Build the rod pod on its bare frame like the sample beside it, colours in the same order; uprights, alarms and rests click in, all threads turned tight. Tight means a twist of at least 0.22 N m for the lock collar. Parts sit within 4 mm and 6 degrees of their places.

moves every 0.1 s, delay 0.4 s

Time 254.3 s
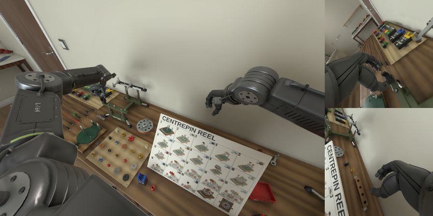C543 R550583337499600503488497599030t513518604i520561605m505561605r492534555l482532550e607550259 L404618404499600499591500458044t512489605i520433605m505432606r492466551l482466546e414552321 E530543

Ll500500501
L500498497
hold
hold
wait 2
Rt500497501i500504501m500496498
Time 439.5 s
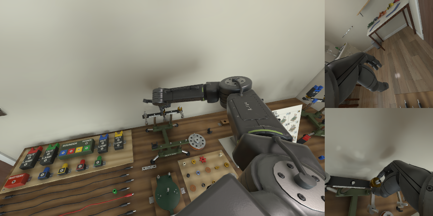C543 R502630383500600500528500596015t511520605i513558606m506538552r492534548l482534543e564562334 L302608231500600499582500558044t512489605i520433605m506432605r492466555l482467550e378549197 E470543

R503499499500432500500i500502499m500499507r500500505
R503499499500436501500t501500500m499500505l500500504
R502498500500441502500m499501504
R501498502501445502500r500500502
R501498502501446502500l500500502
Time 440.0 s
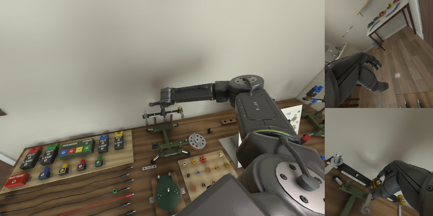C543 R502630383501600499480502598020t512516605i513562606m506537556r492534550l482533545e573559332 L302609231501600499582500558044t512489605i520433605m506432605r492466555l482467550e379549197 E470543

R501498502501443501500
R500498500500440502500i500499500r500500501
R499498498500453503500
R499498498500472503500e482508506
R500498498500489502500
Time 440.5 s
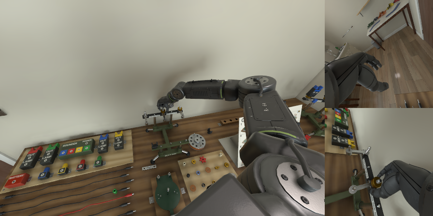C543 R503630383502600499413502550021t513516605i513563605m505537562r492533554l482533549e577559330 L302609231501600499582500558044t512489605i520433605m506432605r492466555l482467550e378549197 E470543

hold
hold
R501500499
Rt500505500i500496500
Ri500491500
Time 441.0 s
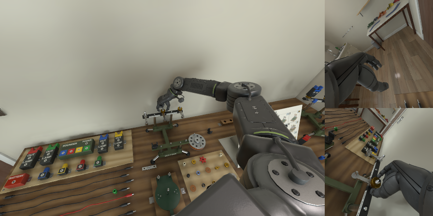C543 R502630383500600500400500495021t513516605i513562605m505537562r492533555l482533550e571565331 L302609231501600499582500558044t512489605i520433605m506432605r492466555l482467550e379549196 E470543

R501500499500501500500t500505500i500496500
R501500499500502500500t500505500i500496500
R502500499500511500500t500505499i500496499
R502500499500529499500t501512497i501489497m500500498r500500498l501500498
R502500499500545499500t502518494i502483494m500500497
